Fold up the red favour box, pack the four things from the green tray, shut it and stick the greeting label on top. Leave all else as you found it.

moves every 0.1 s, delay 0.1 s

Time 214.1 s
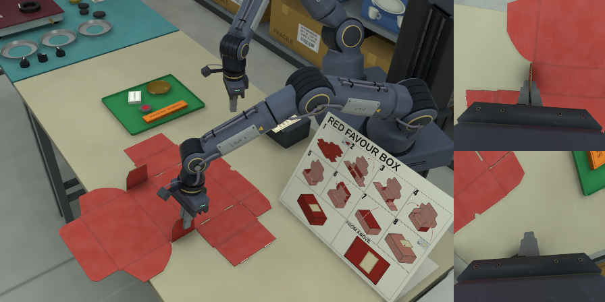C541 R513736568500600500481500598000e547623614 L477751462485598490446500584002e554658484

L493499526500521500500
L495500526500519500500
L496500525501517500500
L498500521501513500500
L499500515500508500524
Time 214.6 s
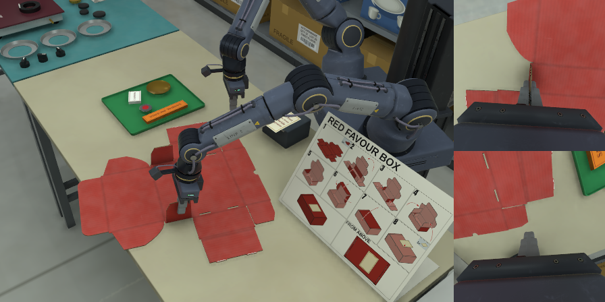C541 R513736568500600500481500598000e547623614 L474751475483598496477500597002e553657486

L500500509500505500500
hold
hold
hold
hold
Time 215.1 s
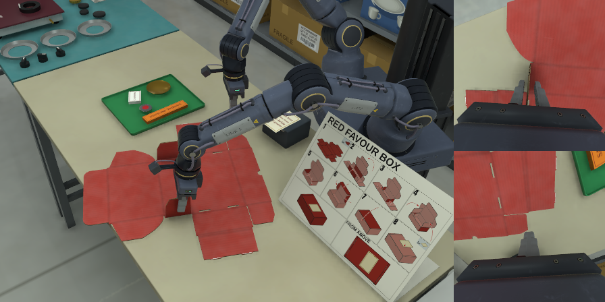C541 R513736568500600500481500598000e547623614 L473752478483598496481500598026e553657486

hold
hold
hold
R504504483498500500500 L524497504
R506508466497500500500e487510484 L547495506500500499500
R509507458496500500500 L558494500501500498500
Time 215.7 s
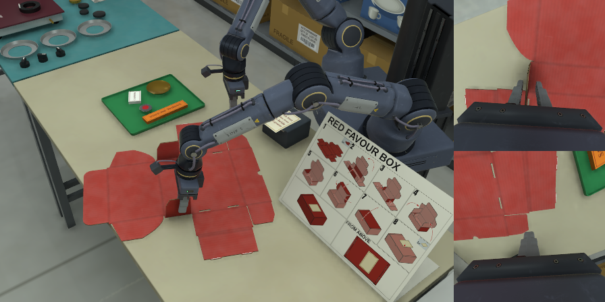C541 R513737563501600498481502598000e544625611 L480751479483598496481500598026e558648485

R508505459496500499500 L558497492501500496474
R507504457496500499500 L559498485501499494500
R507505459496500500500 L557499481501500493500
R506514467497500500500 L556500478501500493500
R505526475497500500500 L555502478502500493500
